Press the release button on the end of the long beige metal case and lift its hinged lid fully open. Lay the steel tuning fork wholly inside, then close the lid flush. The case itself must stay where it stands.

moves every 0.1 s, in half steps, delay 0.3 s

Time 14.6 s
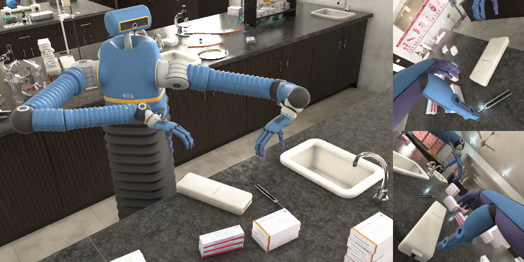C530 R470734620541587473573451452110t515479641i523604642m506604642r490605637e311687615 L564724594492600496585509552110t515521641i523396642m506396642r489395637e593713719

R496526504493500490500t500512500i500489500m500489500r500489500 L500560502t500488500i500511500m500511500r500511500
R494528504493500492500t500504499i500489500m500489500r500490500 L498560504t500495499i500511500m500511500r500511500
R494528506495500492500t499503500i500495500m500495500r500495500 L498562504t500497500i500511500m500511500r500511500
R494528506495500492500t500504498i500496500m500496500r500496500 L498562502498502498500t500496498i500511500m500511500r500511500
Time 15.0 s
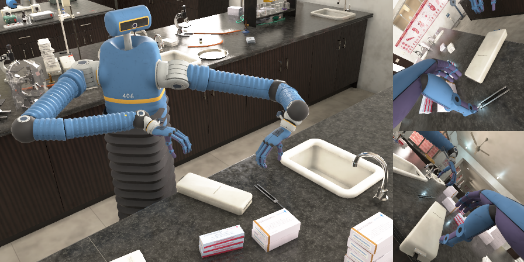C530 R470740620547582469569443455080t515494643i523589642m506589642r490589637e308699616 L564740593492600495585509552080t515506643i523411642m506411642r490411637e593716723

R496528504495500492500t500508499e495558514 L498560502t500493499i500511500m500511500r500511500e500504504
R496526504495500490500t500506500e495556514 L498560502t500494500i500506500m500506500r500505500e500502504
R496526504495500490500t500504501i500495499m500497499 L500560502t500493501i500505500m500505500r500505500e500502504
R494528506495500492500t500501500i501500500m501500500 L500552504t500490501i500504500m500504500r500504500
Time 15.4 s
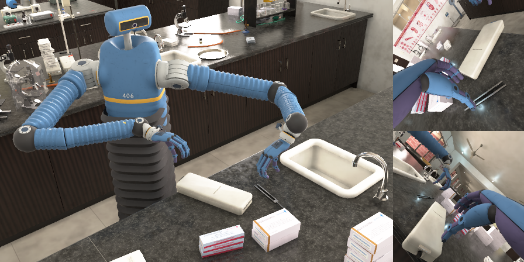C530 R469747620552578465565438457068t515498643i523581642m506581642r490582637e305712618 L564754593493600495586509551061t515502643i523425642m506425642r490425637e592719725

R494522504494500494500i500501500m500501500 L498538504t500490501m500503500
R496514504496500496500 L498522502t500497501
L498504502t500488502i499507498m500504499
Lt500498500i500499500m501500500
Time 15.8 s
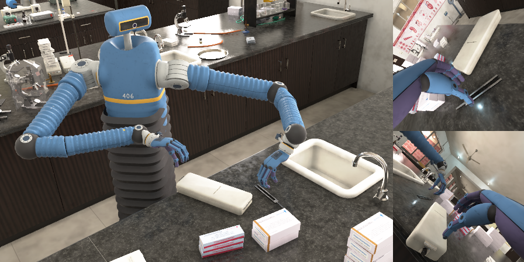C530 R469752621557574463562432459060t515503643i523577642m506579642r490581637e303724622 L564765593493600495586509551047t515494644i523432642m506432642r490431637e592720727

Lt500497499i500498500m500499500
R498500502 L498498502t500499499i500499500m500499500
R496516504496500496500 L498508502500498500500t500499499i500499500m500499500
R494534504493500490500e492568530 L498522502
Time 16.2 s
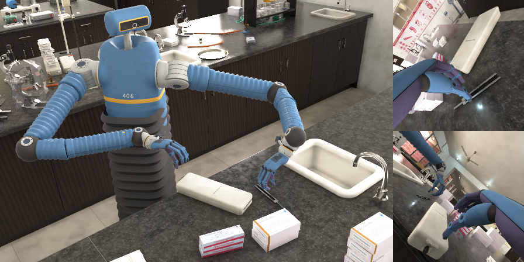C530 R469754621558572462560431460063t515502643i523580642m506580642r490581637e302728624 L564769593493600495586509551034t515484645i523435641m506434642r490433637e591721727

R490556505491500483500e483604553 L498530504500498500500t499502500
R488570505487500481500e480626571 L498530504500498500500
R492570503489500483500e487618571 L498528502500498500500
R500554498491500485500e498592558 L498522502500498500500
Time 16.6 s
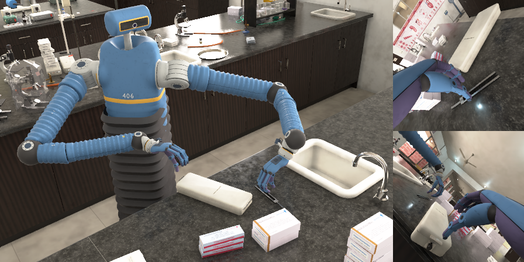C530 R468758621560569460558428462063t515502643i523580642m506580642r490581637e301735627 L564772593493600495585509552033t515482644i523434642m506433642r490433637e591721727

R513528491 L500516502
R519510489 L500512502
R519498491 L500510502
R512498493 L498508502
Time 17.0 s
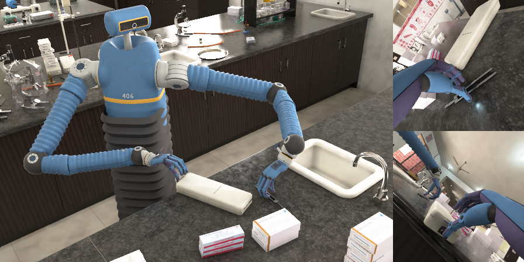C530 R468772620568558455548418468063t515502643i523580642m506580642r490581637e297758641 L564779594493600495584509553036t514484644i523433642m506433642r490433637e591722727

Rt500501500
hold
Rt500502500
Rt500503500 Lt501499500
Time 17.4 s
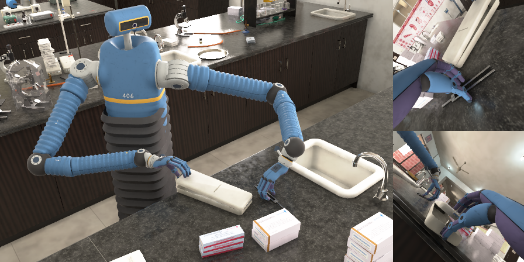C530 R471773618568558455548418468064t515501643i523580642m506580642r490581637e300760641 L564781593493600495584509553037t514485644i523433642m506433642r490433637e591722727

R500496502 Lt501498500i500501500m500501500r500502500
R498486504 Lt501495500i500504500m500505500r500505500
R494472506t500503500 Lt500495500
R498464502e505478484 Lt500495500i500504500m500505500r500505500
R502460498e511472477 Lt500495500i500504500m500505500r500505500
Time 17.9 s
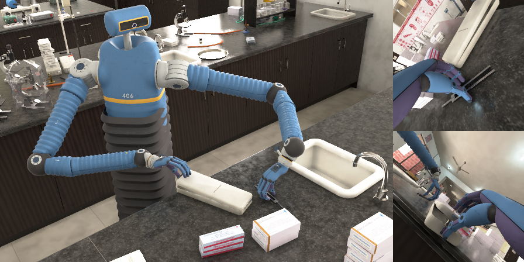C530 R471773618568558455548418468063t515502643i523580642m506580642r490581637e300760641 L564781593493600495584508553036t515484644i523433642m506433642r490433637e591722727

R506450496t500499500e516468473 Lt500495500m500505500r500505500
R508436497t499498500e516460467 Lt500495500i500504500m500505500r500505500
R512416495t499498500e523442457 Lt500495500i500504500m499500500r500505500
R515406491i500498500m500498500r500498500e527430452 Lt500499500i500504500m500499500r500505500
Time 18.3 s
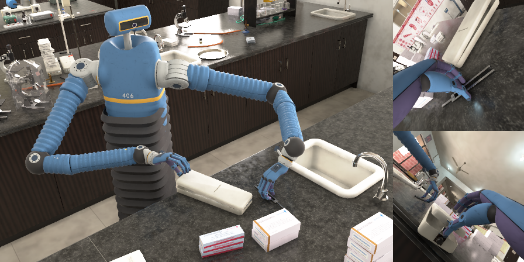C530 R471767618568558455548418468060t515505643i523580642m506580642r490581637e300755638 L564781593493600495584508553026t515480644i523438642m506439642r490440637e591722727

R521400487t501500500i500495500m500495500r500495500e533424450 Li500504500r500505500
R527398484t501500500i500492500m500492500r500492500e539420450 Lt501494500i500502499m500502499r500501499
R533398480i500495500m500495500r500495500e545416453 Lt501479500i499508497m500506498r500503499
R540402476i500495500m500495500r500495500e551420457 Lt502465497i498513494m500509497r500503498
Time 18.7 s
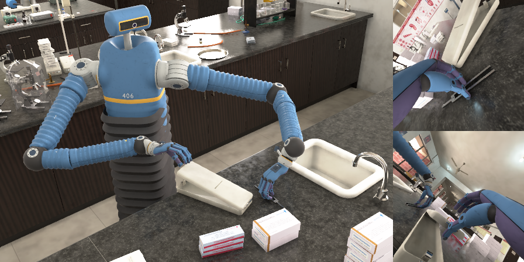C530 R474751616568557455548418468064t515501643i523579642m506580642r490580637e303744630 L564781593493600495584508553020t515477644i523443642m506441642r490445638e591722727

R546406471t500501500i500500501m500501500r500495500e556428463 Lt503461496i497516493m500509497r500505498
R552412469t500507502i500497500m500499500r500495500e562432468 Lt502467496i498514494r500507497
R558418464i500498499e566432470 Li498514494m499509496r500503499
R565428458t500508502i500497499m500498500r500498500e572436474 L498500502t503470495i498516493m499511495r500501500
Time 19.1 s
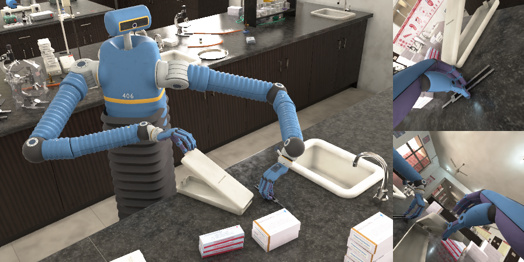C530 R481731611568558455548418468057t515500643i523572642m506573642r490573637e311726620 L564781593493600495584508553015t515475645i523445641m506444641r489445638e591722727

R573436452502500502500t500505501i500498500m500498500r500498500e580432477 L498498502t503468496
R581442447504500506500t500504500i500498500m500498500e585422479 L498496502t504467495i497517492
R588454445503500508500t500504500i500497500m500498500r500498500e593424486 L498494504e502492494
R590462444505500508500t500504500m500497499r500498500e597430492 L496490504m500513494r500499500
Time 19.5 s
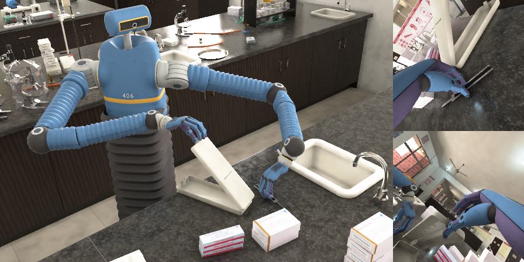C530 R494714603568558455548418468050t515505644i523569642m506572642r490568637e324711614 L564781593493600495584509553013t514471645i523444642m506442642r489451636e591722727

R590468444505500508500t500504501i500497500m500496500r500497500e598436498 L496474502
R590476442505500508500t500504501i500497500m500496500r500496500e604440503 L498456504
R592486442505500508500t500505500i500496499m500497500e610446509 L497430510500498500500t505470496i498518491m499515492r500501500e500506500
R592494442505502508500t500505500i500499499m500500499r500506500e615452515 L497416520500496502500e499508514
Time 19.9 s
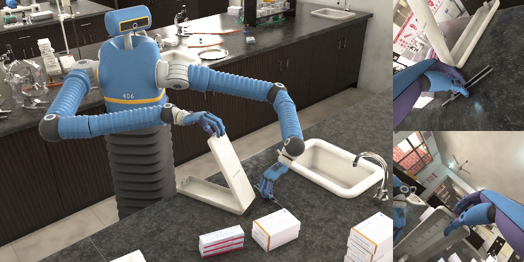C530 R513705591565564458553423465043t515510645i523566642m506569642r490566637e342694611 L564780593493600495584509553012t513470644i522444642m506441643r489451636e591721727

R590482444503502508500t500500499i500505501m500503501e615442523 L497410546498494502500
R579494449503500508500m500504501e613452527 L495444580498488504500
R563496462504500506500e597468526 L480470595496482504500r500499501
R542494473502502504500e575492521 L456484591496480506500
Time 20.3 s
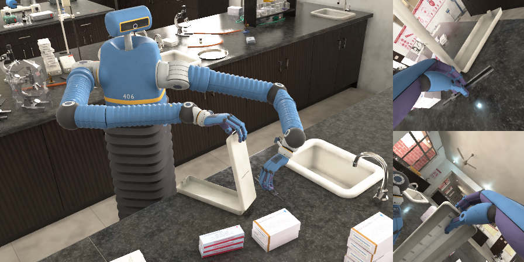C530 R533702578560570461558428462034t515515645i523562641m506565641r490563637e362681612 L564767595492600495584509554012t513470644i523444642m507441643r489451636e591722729

R517498485502502502500e545508513 L425494569496480506500
L403498540496482506500t506469496i497518492r500498500
L393498509496482504500
L394500489496482504500
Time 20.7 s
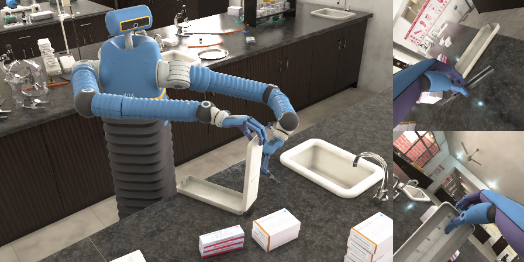C530 R547702569556574463562433460040t515514644i523568642m506569642r490569637e379673617 L560760612491599491576513563012t513470644i523444642m507441643r489451637e585732749

L397502476496482506500r500503499
L400504466494482506500e512492465
L400504458494482506500e519484451
L403504456494482506500m499516491r500499501
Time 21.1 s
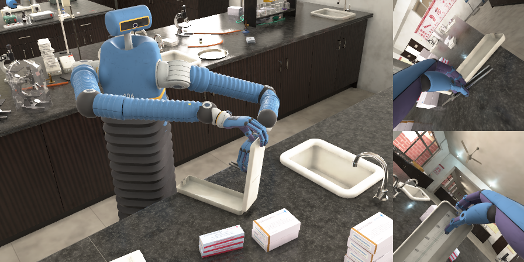C530 R548702568556574464562433459040t515514644i523568642m506569642r490569637e380673617 L541760616490599487568517572012t514469645i522444642m506441643r489449637e582737755

L407502456494484506500
R498496504 L412502458496486504500r500497501
L432500468496488504500
R498496504 L453498479496492502500
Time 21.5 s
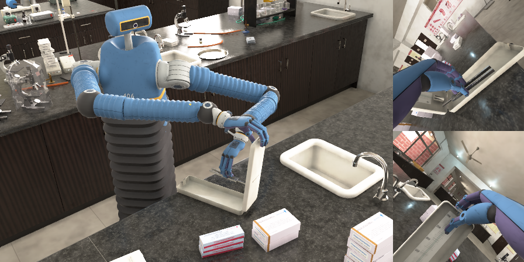C530 R548702568556574463562433459040t515514644i523568642m506569642r490569637e380674617 L518762607488598481555522580012t514469645i522444642m506441643r489452636e586734745

L479498491r500502499
L492496499498498500500
hold
R498496504 L498496502
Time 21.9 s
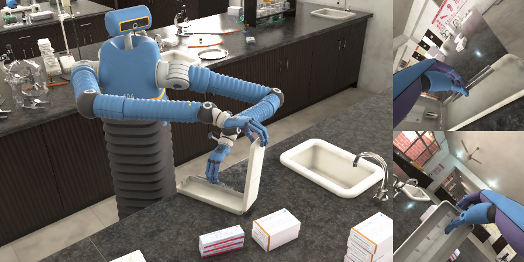C530 R548702568556574463562433459040t515514644i523568642m506569642r490569637e381674617 L504763600487597478548525584012t514470645i522444642m506441643r489449637e588731732

hold
hold
L498498502
L498498502
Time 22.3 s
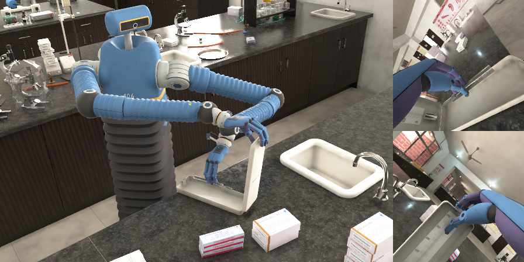C530 R548702568556574463562433459040t515514644i523568642m506569642r490569637e380674617 L503763599488597477547526585012t514470645i522444642m506441643r489451636e588731731

R498496504
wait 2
L498510502
L498526502e500498504
L498542502
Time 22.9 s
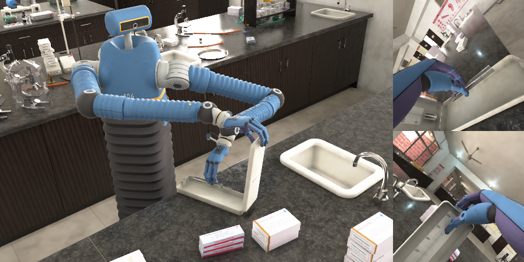C530 R548702568556574463562433459040t515514644i523568642m506569642r490569637e380674617 L503764599488597477547526585012t514470645i522444642m506441643r489451636e588731731

L498552502
L498546502
L498532504
L498522504
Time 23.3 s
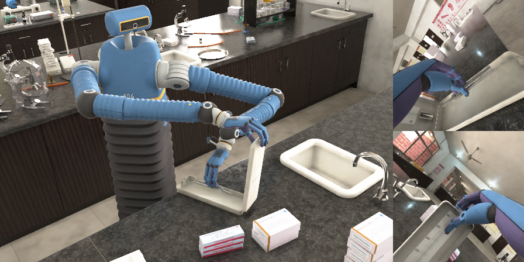C530 R548702568556574463562433459040t515514644i523568642m506569642r490569637e380674617 L503769598488597477547526584012t514470645i522444642m506441643r489451636e588731731

L498516502t504477498i499514494m499512494r500499500
L498508502t501492500i500505498m500504498r500499500
Lt500501500i500499500m500499500
hold
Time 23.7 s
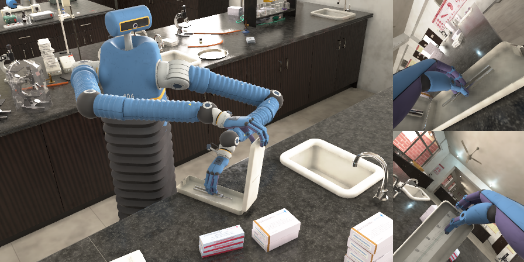C530 R548702568556574463562433459040t515514644i523568642m506569642r490569637e380674617 L503777599488597477547526585012t514470645i522444642m506441643r489451636e587734732

Lt500501500i499499500m500499500r500499500
Lt500501500i500499500m500499500
Lt500503500i500496500m500497500r500497500
Lt500508500i500493500m500494500r500491501
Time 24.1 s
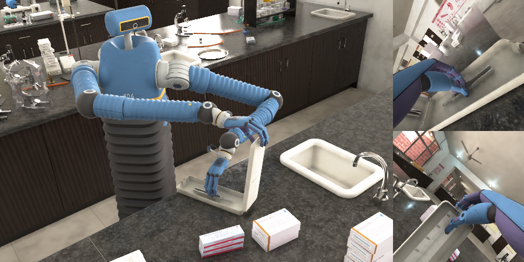C530 R548702568556574463562433459040t515514644i523568642m506569642r490569637e380674617 L503780599488597477547526584015t514471645i522442643m506440643r489450636e587734732

Lt500509500i501494500m500495499r500489501
Lt501508500r500488501
Lt501507499m500500499
Lt501506499
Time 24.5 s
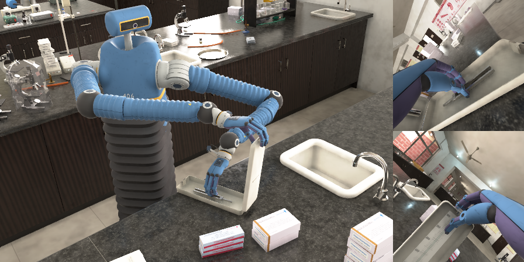C530 R548702568556574463562433459040t515514644i523568642m506569642r490569637e380674617 L503779599488597477547526584021t514474645i522439642m506437643r489446636e587734732

Lt501505499
Lt500504500
hold
Lt500504500
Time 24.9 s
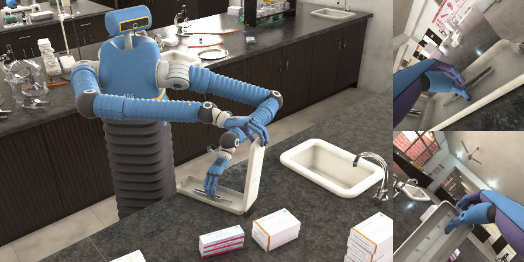C530 R548702568556574463562433459040t515514644i523568642m506569642r490569637e381674617 L503779599488597477547526584031t515481644i523435642m506435642r489435637e587734732

hold
L498494502t500504499
L498480502
L498460502
L498432504t500499500
R494496506 L503412510t500501500i500497500m500498500r500497500
R481496513498500498500 L520410529t500504500i500494500m500494500r500494500
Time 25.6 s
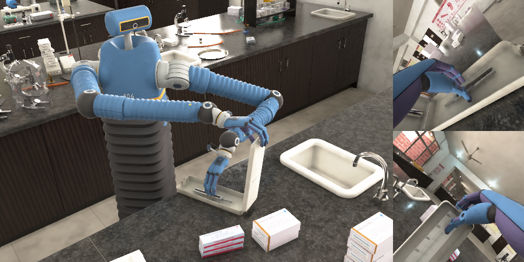C530 R548702568556574463562433459040t515514644i523568642m506569642r490569637e381674617 L503777598488597477547526585034t515484644i523435642m506435642r489434637e587734732

R466494524496500496500 L541424549t500508499i500491499m500491500r500491500
R443494539494500494500 L558448568t500510499i500490500m500489500r500490500
R425496553495500492500e429546480 L567468576t500511499i500489500m500489500r500489500e465534612
R410500558495498492500e417550481 L571478581502500500500t500512498i500489500m500489500r500489500e457538614
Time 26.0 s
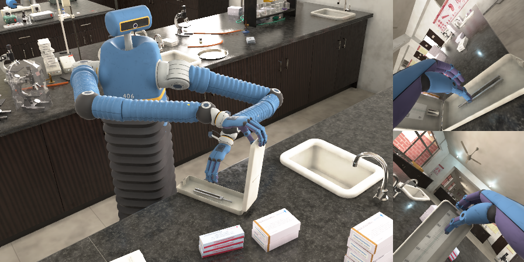C530 R546702569557573463561432459040t515514644i523568642m506569642r490570637e379675616 L506760602488597477547526584040t515486644i523431642m506431642r489430637e587732735

R406502562495498492500e415556487 L573480581t500512498i500489500m500489500r500489500e438566600
R406508562495500492500e416560491 L573484581t500512498i500489500m500489500r500489500e434568596
R408510562495500492500e420556495 L573484581
R408516562495500492500e420562501 L571484579e439546570
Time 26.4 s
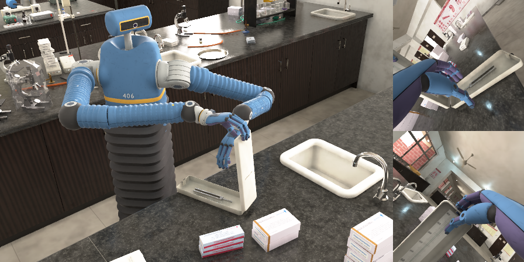C530 R530702580561568460557427463040t515514644i523568642m506569642r490570637e362684612 L521754618487596477547526584067t515499643i523417642m506417642r489416637e580740756

R408524560495500492500e422570505 L568484572e437558550
R410528560495498490500e425572511 L551484555e454534535
R414546559497498492500t500499500i500502500m500502500r500502500e429584518 L534494538
R421550551496500496500t500495500i500505500m500505500r500505500e435576520 L517496521
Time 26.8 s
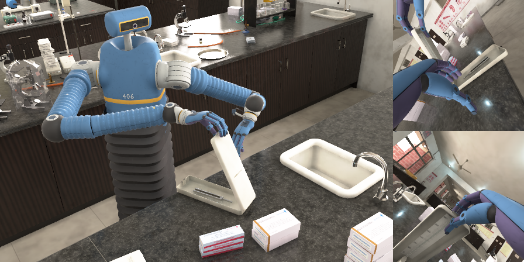C530 R510705593565562457552422466040t515513644i523568642m506569642r490570637e342697611 L536750635487596477547526584086t515509641i523408642m506408642r489407637e566753775

R429558548498500498500i500505500e444570523
R437568544t500495500e448568525
R441574540e450570529
R446580537t500499500e452572533
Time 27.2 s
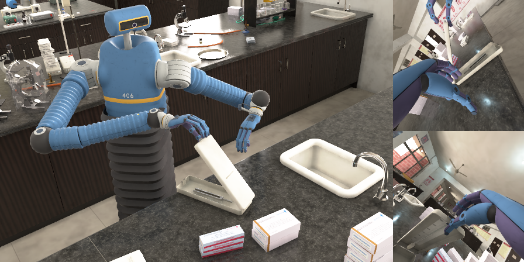C530 R493714604568557455548418469047t515510644i523572642m506572642r490573637e325713614 L542749641487597477547526585086t515509641i523408642m506408642r489407637e559757781

R450586535e456576537
R456594531t500502500e459580542
R460594528e463580546
R469592522t500503500e469576546
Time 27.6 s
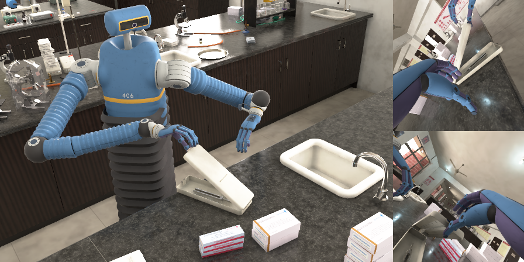C530 R482728611568557455548418469053t515506644i523574643m506574642r490575637e313728621 L542749641487597478547526585086t515509641i523408642m506408642r489407637e560757781

R477586517t500503500e477570545
R483578513t500504500e484562539
R487566509e490550533
R490558507502500502500e492536526
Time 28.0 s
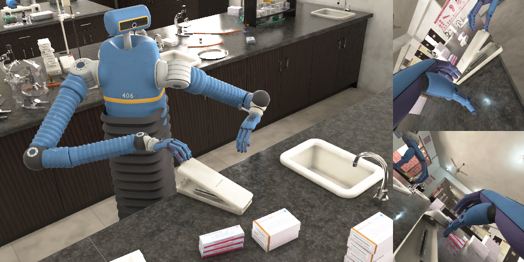C530 R473751617568557455548418469052t515507644i523574643m506574642r490575637e304745631 L542749641487597478547526585086t515509641i523408642m506408642r489407637e560757781

R490548507504500504500e495520516
R492532505505500508500e500492494
R494516506509500515500
R498500504513500521500t500499500
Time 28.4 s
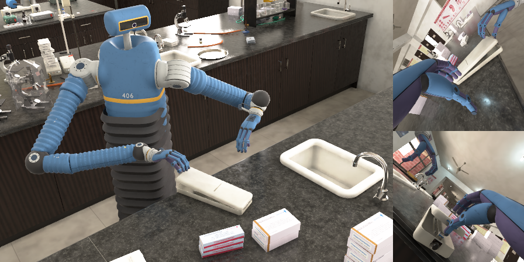C530 R471764618568558455548418468049t515510644i523574643m506574642r490575637e300756638 L542749641487597478547526585086t515509641i523408642m506408642r489407637e560757780

R500492500516500527500t500498500
R502488500520500529500e534382430
R500490500520500529500e538382438
R500496502515500523500e535408454
